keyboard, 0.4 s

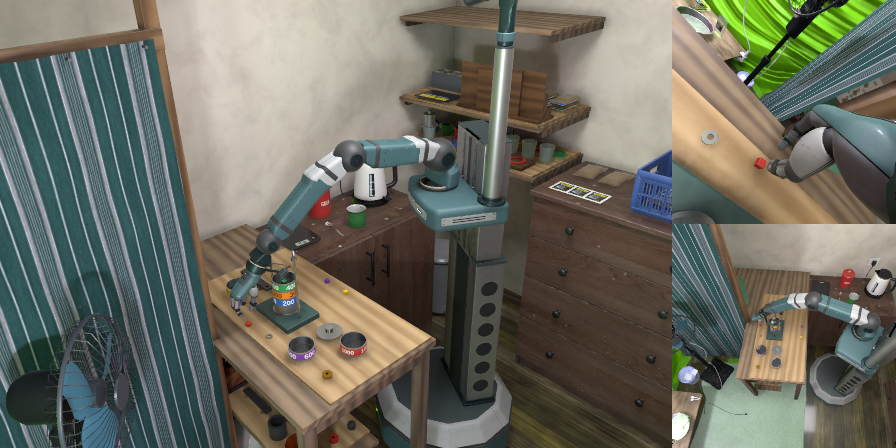R -332 1040 1432, -4 99 15, -78 6 -63, 10, tips 15 29 124, 15 65 125, 6 43 74. Base. Camera 1116, -2 46 89, 100 5 0

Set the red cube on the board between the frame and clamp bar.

> a1 f37 w5 z10 thumb 0 -3 0 index 0 3 0
